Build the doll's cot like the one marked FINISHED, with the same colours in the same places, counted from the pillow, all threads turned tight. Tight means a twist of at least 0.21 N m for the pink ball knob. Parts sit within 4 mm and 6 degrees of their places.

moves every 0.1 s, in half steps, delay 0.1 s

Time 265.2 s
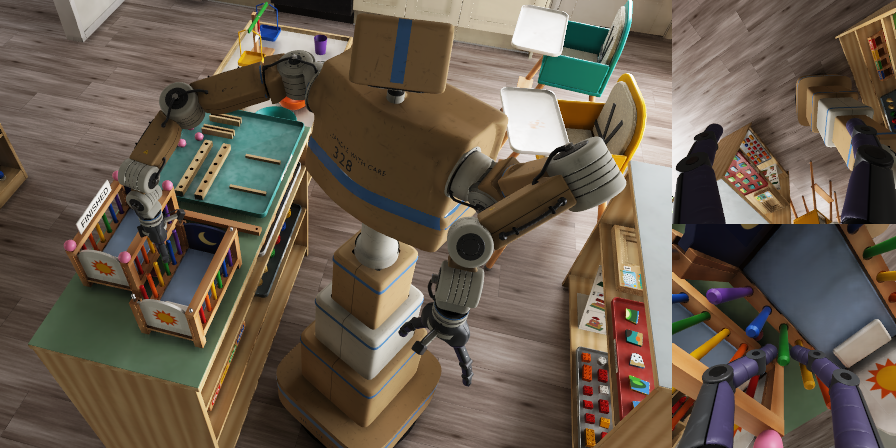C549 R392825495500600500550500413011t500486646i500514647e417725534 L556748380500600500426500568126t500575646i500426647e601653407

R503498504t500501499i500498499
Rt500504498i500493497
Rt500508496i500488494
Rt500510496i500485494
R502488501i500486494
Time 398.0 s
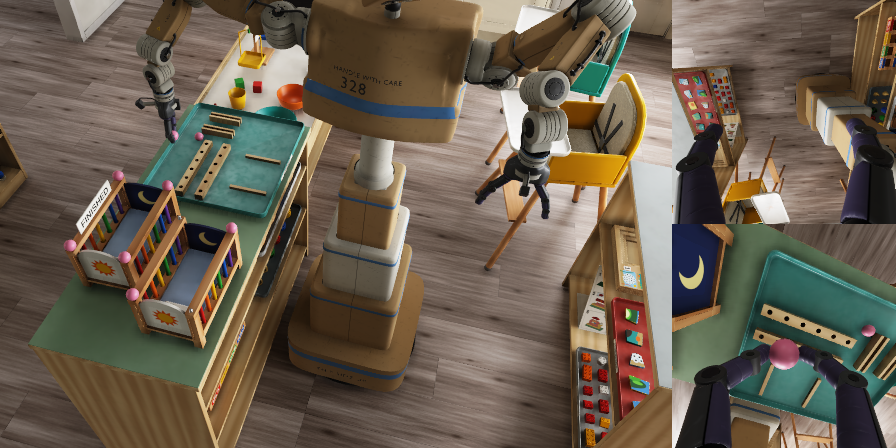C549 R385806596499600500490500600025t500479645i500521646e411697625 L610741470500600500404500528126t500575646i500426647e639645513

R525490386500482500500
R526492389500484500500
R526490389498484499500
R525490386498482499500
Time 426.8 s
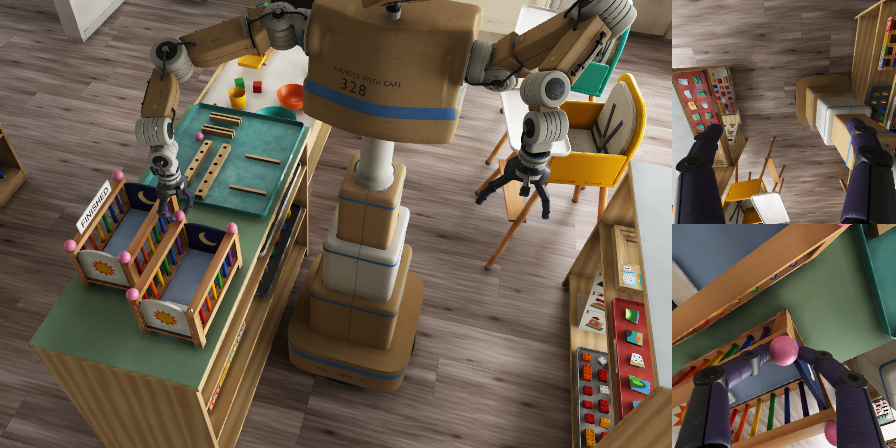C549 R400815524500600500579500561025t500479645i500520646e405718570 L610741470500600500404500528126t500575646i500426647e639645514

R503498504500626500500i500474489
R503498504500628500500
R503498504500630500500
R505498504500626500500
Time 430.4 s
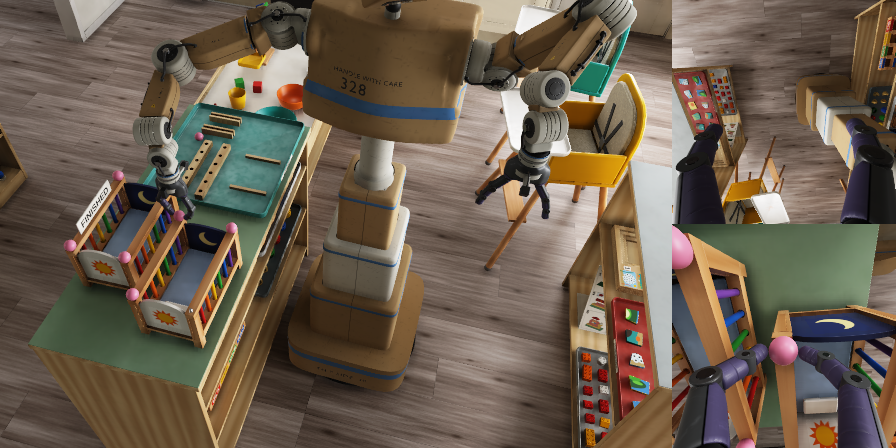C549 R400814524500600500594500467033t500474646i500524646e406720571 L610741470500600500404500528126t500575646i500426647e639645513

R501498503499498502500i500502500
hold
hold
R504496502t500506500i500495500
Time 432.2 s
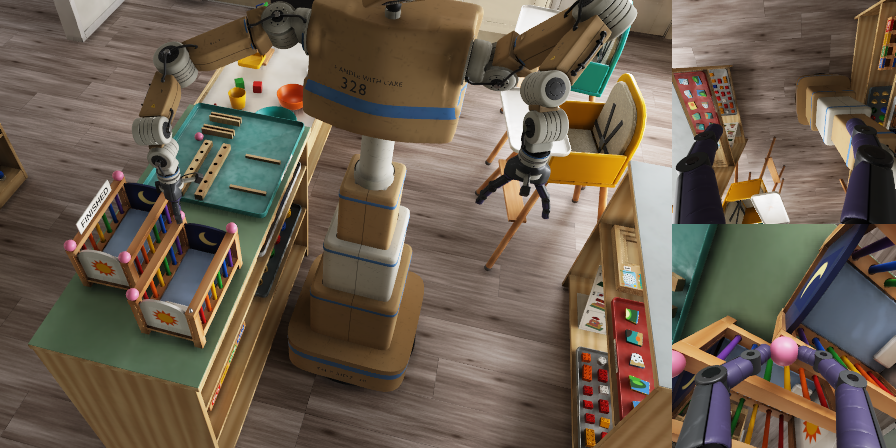C549 R400815524500600500516500401024t500480646i500520646e406722572 L610741470500600500404500528126t500575646i500426647e639645513

R501504503500628500500
R503504504500622500500e503508499
R501504503500602500500
R501504503500580500500
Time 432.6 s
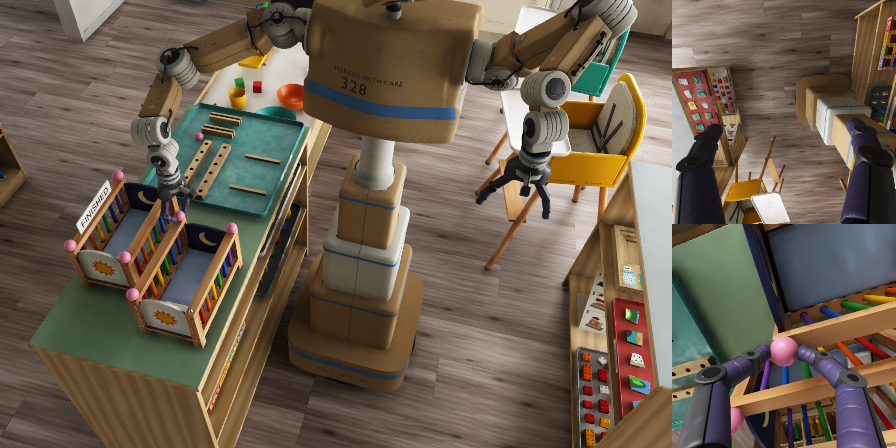C549 R400815524500600500436500423024t500480646i500520646e407724572 L610741470500600500404500528126t500575646i500426647e639645513

R501504503499546502500
hold
R501504503500506500500
hold
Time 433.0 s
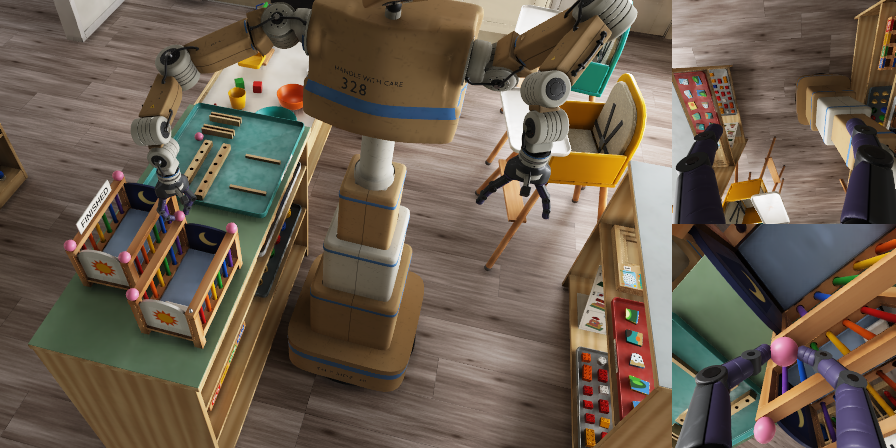C549 R400815524500600500418500443023t500480646i500520646e407725572 L610741470500600500404500528126t500575646i500426647e639645513

hold
R501504503500518500500
R501504503500534500500
R501504503500530500500
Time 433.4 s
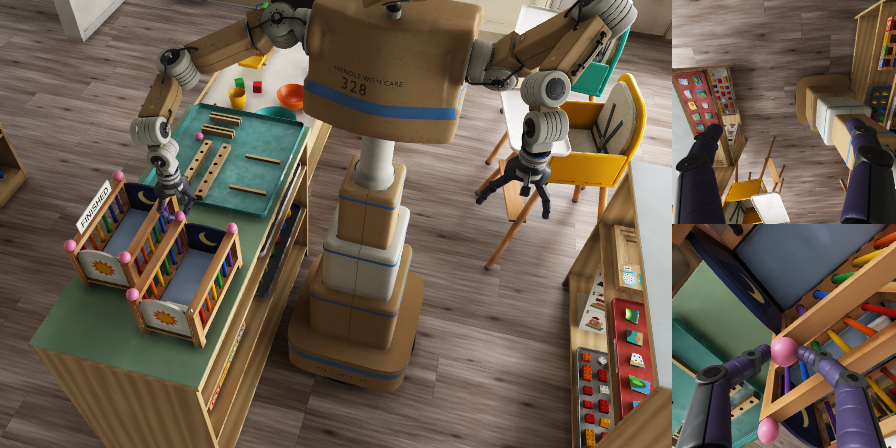C549 R400815524500600500414500450023t500480646i500520646e407725572 L610741470500600500404500528126t500575646i500426647e639645513

hold
hold
hold
R500502504500496500500t500512496i500483494
R500500504500492500500t500499500i500499500
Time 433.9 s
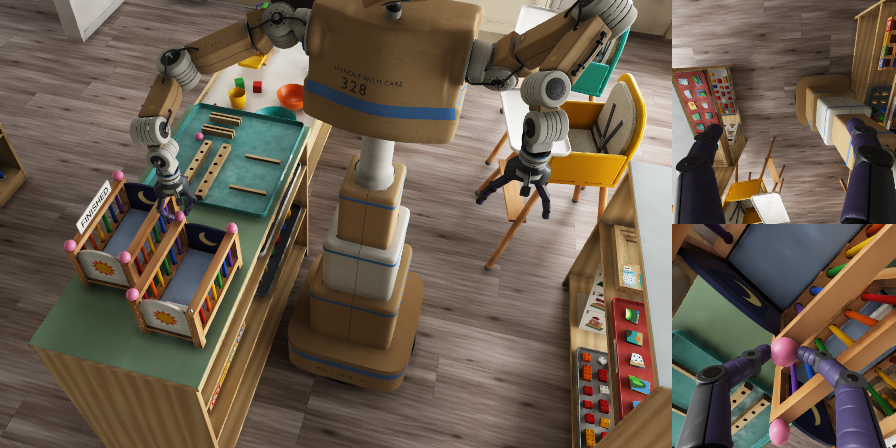C549 R400815524500600500410500457023t500480646i500520646e407725572 L610741470500600500404500528126t500575646i500426647e639645513

R500500504500494500500t500498500i500502500
Rt500496500i500504500 L501498503
Rt500495500i500505500
Rt500495500i500506500
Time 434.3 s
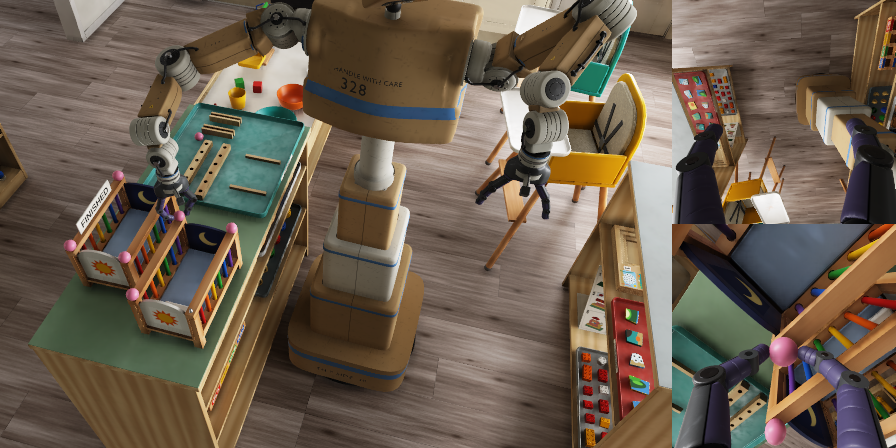C549 R400815524501600500411500454029t500477646i500522646e407725573 L610741470500600500404500528126t500575646i500426647e639645513

Ri500504500
R504496502
R504492502t500496500i500504500
R502474501
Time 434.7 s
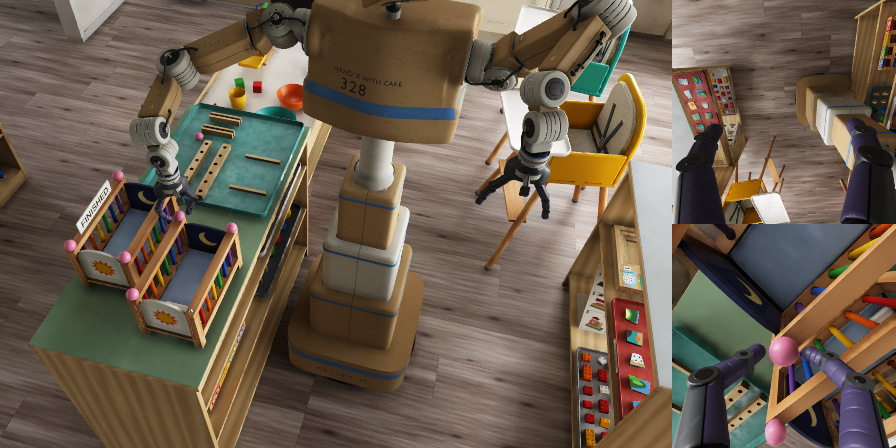C549 R400815524501600500411500454038t500472646i500527646e407725573 L610741470500600500404500528126t500575646i500426647e639645513

R501450503t500499500i500501500e489466499
R501422503e485448504
R501404503e485440504
R503416504e489448499
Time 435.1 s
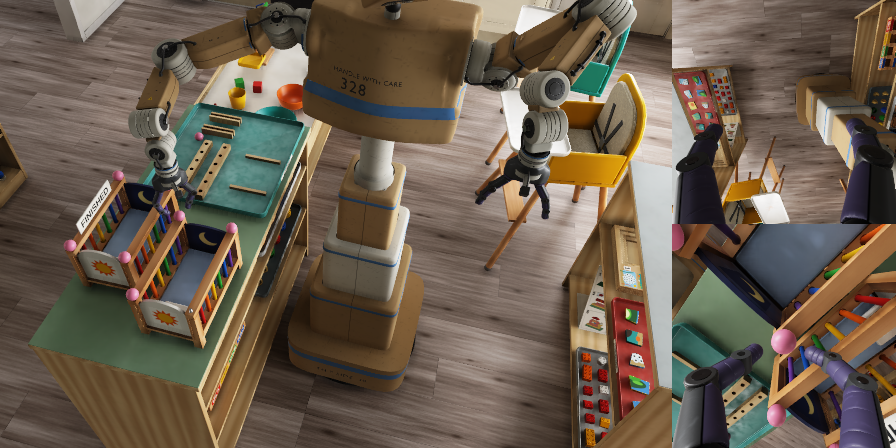C549 R400806524500600500411500454043t500470646i500529646e405719574 L610741470500600500404500528126t500575646i500426647e639645513

R504440502e495460497
R504470502
hold
hold
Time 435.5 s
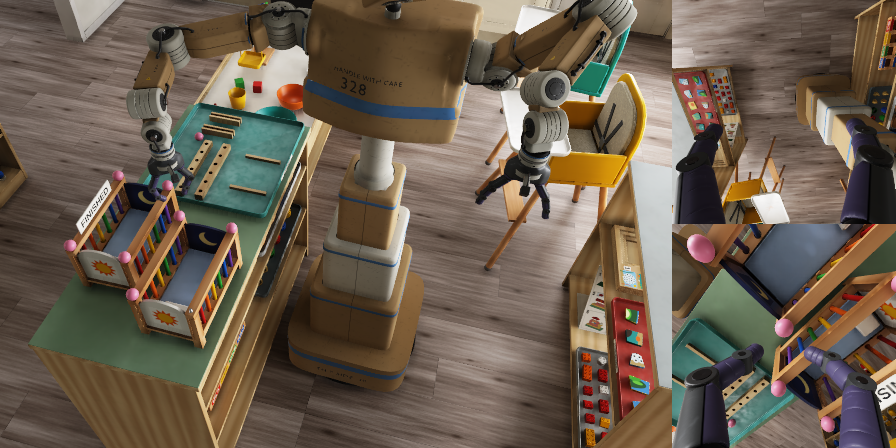C549 R400794524500600500411500454042t500470646i500529646e403711575 L610741470500600500404500528126t500575646i500426647e639645513

hold
B499500500
B491500500
B476499499
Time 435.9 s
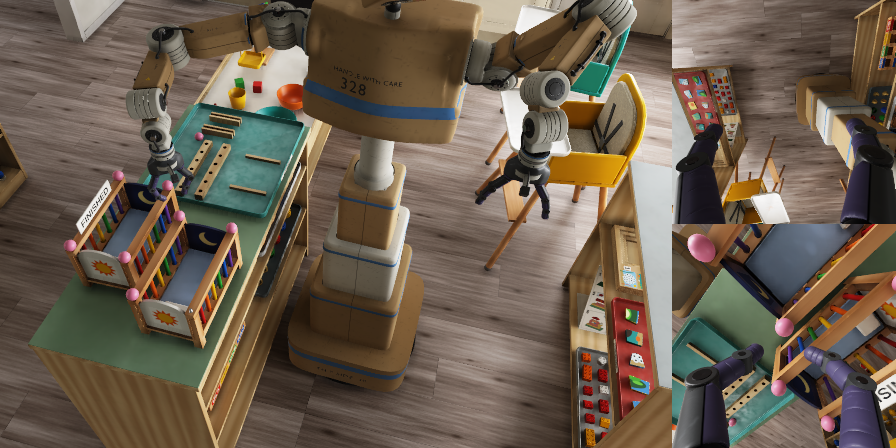C549 R400794524501600500411501454042t500470646i500529646e403711575 L610741470500600500404500528126t500575646i500426647e639645513

R503494508499500502500 B461499498
B449499498
B445499498
B449498498
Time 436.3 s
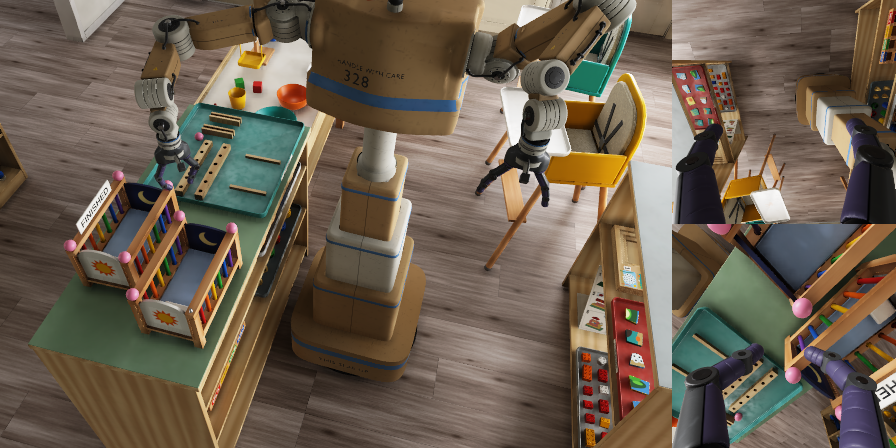C549 R403794538500600500411500454042t500470646i500529646e406711590 L613741483500600500404500528126t500575646i500426647e643645528

B459498498
B475499499
hold
hold
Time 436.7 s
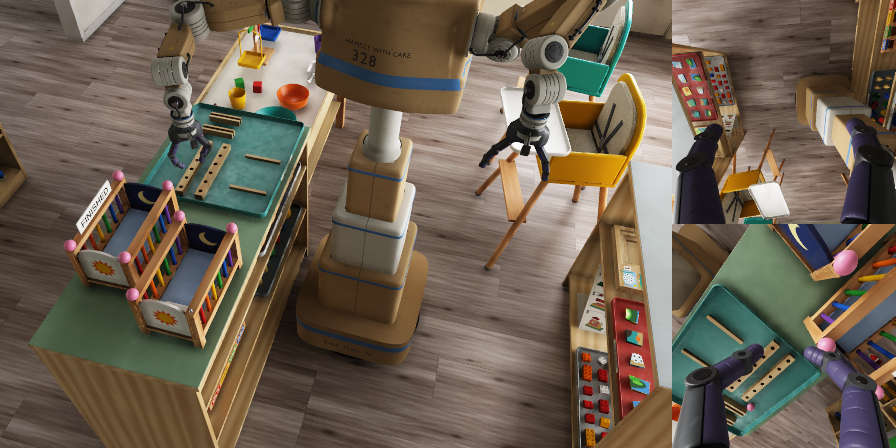C549 R407793557500600499411500455042t500470646i500529646e411711605 L617741500500600500404500528126t500575646i500426647e646645542

hold
hold
hold
hold
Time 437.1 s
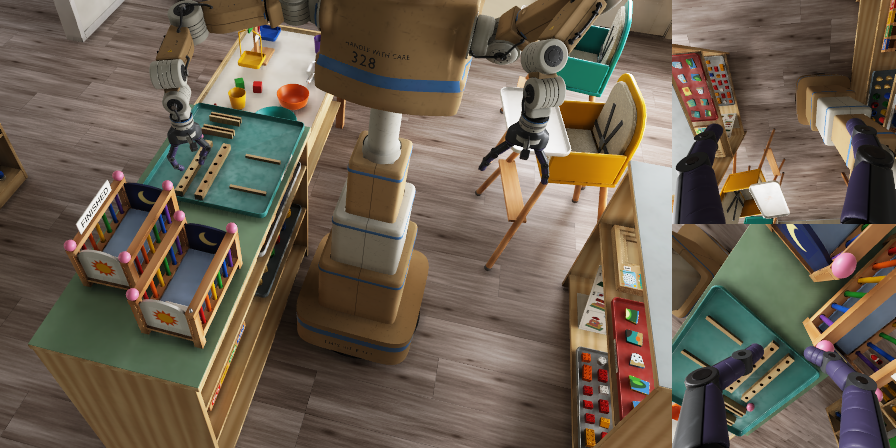C549 R407794555500600500411500455042t500470646i500529646e411711606 L617741498500600501404500528126t500575646i500426647e646645542

hold
hold
hold
hold
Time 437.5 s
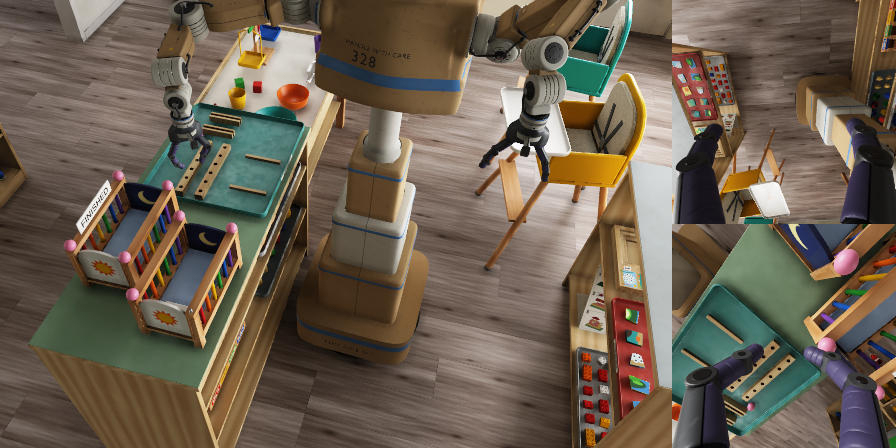C549 R407794556500600500411500455042t500470646i500529646e411711606 L617741499500600500404500528126t500575646i500426647e646645543

hold
R503504504e500506496 L503504504e497508496
R503518504e501520494 L503518504e495522496
R502532501e501536494 L504534502e495536496
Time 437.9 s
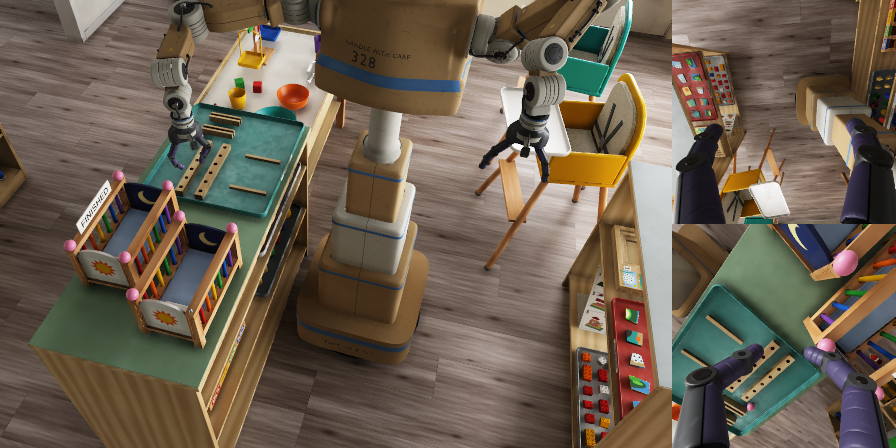C549 R407794556500600500411500455042t500470646i500529646e411711606 L617741499500600500404500528126t500575646i500426647e646646543

R502546501e503546495 L502548501e496546494
R502554501e503552495 L502554501e498550490
R503548504e502548496 L503550504e499548493
R503538504e501544498 L503542504e497544496
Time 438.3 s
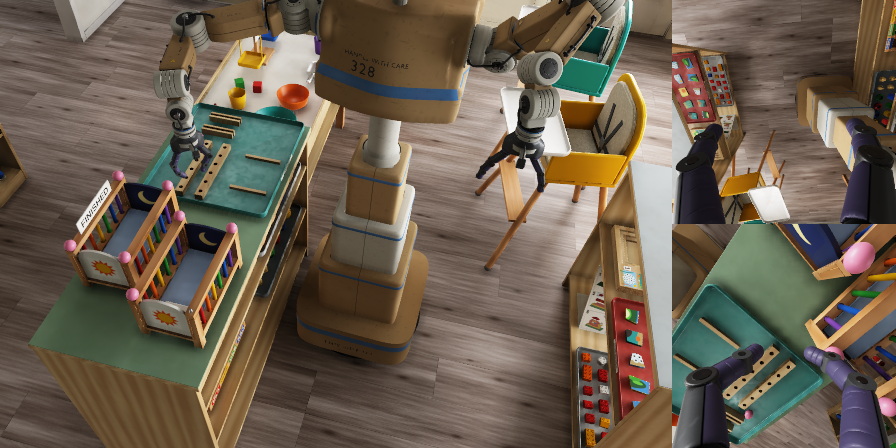C549 R407804556500600500411500455042t500470646i500529646e411720606 L617751499500600500404500528126t500575646i500426647e646654542

R503538504e500542496 L503540504e497544496
R502542501e501546494 L503542504e495546496
R502540501e501546494 L502540501e495544496
R502540501e500546496 L502542501e495544496
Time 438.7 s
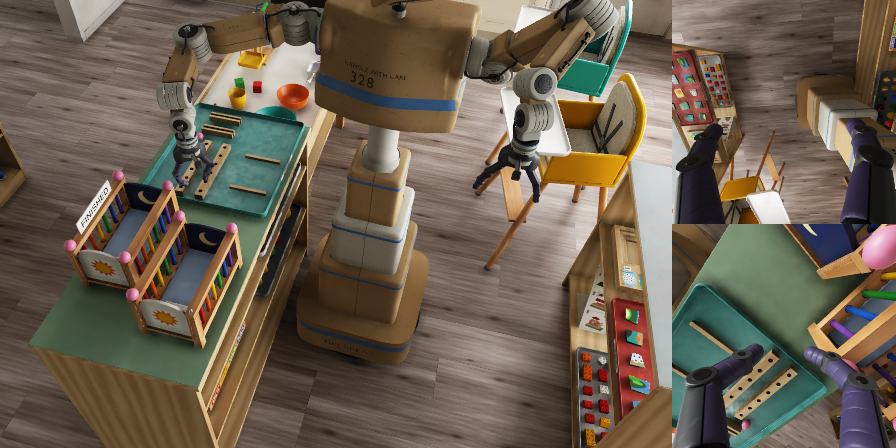C549 R407813556500600500411500455042t500470646i500529646e411729606 L617760499500600500404500528126t500575646i500426647e646663542

R502536501e500542496 L501538503e496542498
R504528502e499538497 L503528504e496540503
R503512504e499524497 L504514502e496524503
hold
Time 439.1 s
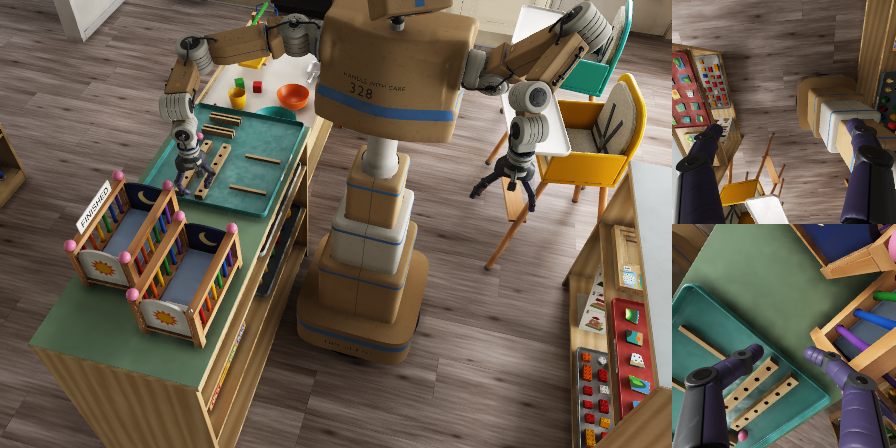C549 R407821555500600500411500455042t500470646i500529646e411737606 L617768499500600500404500528126t500575646i500426647e646672542

hold
hold
hold
R502480501 L501498503
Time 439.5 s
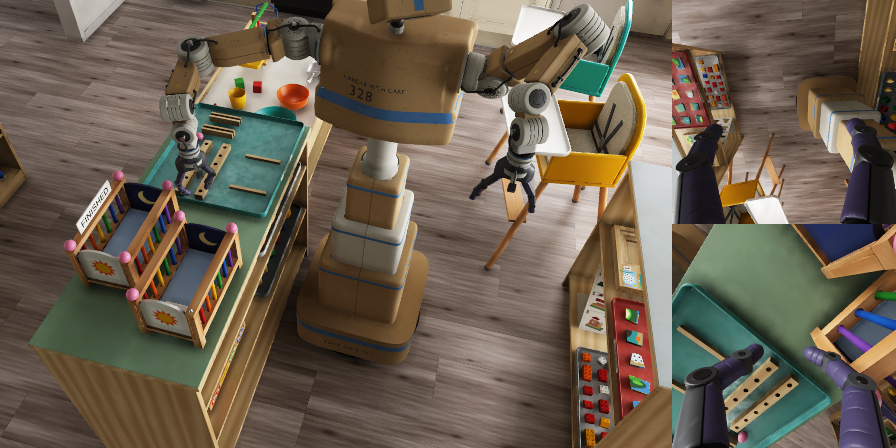C549 R407821556500600500411500455042t500470646i500529646e411738606 L617769499500600500404500528126t500575646i500426647e646673543

R502456501
R502426501
R504410502
R503400504
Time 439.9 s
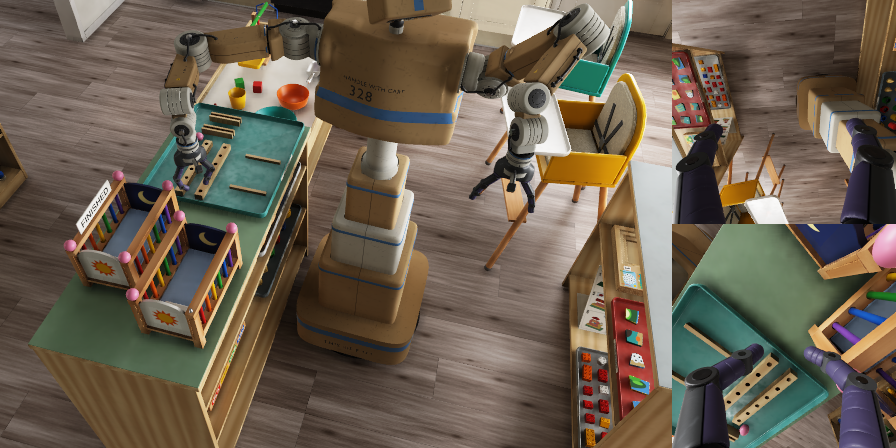C549 R407814555500600500411500454042t500470646i500529646e410732606 L617769499500600500404500528126t500575646i500426647e646673543

R501406503
R502424501
R502452501
R501474503
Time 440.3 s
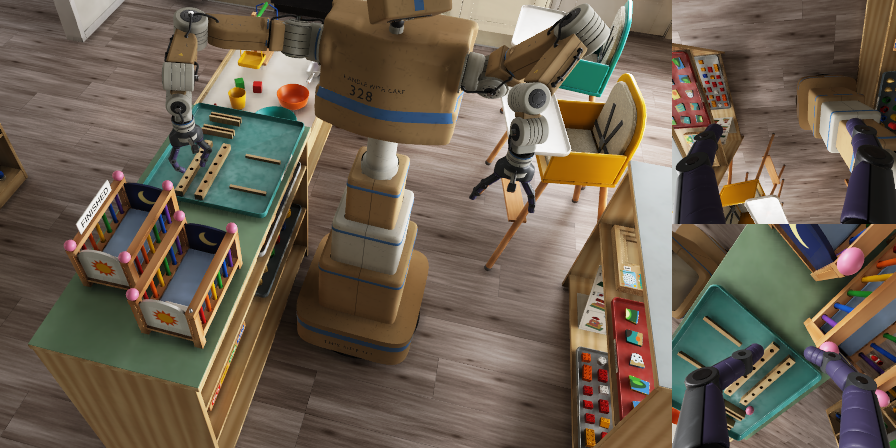C549 R407796556500600499411500455042t500470646i500529646e411717607 L617769499500600500404500528126t500575646i500426647e646673543

hold
hold
R502498501
hold
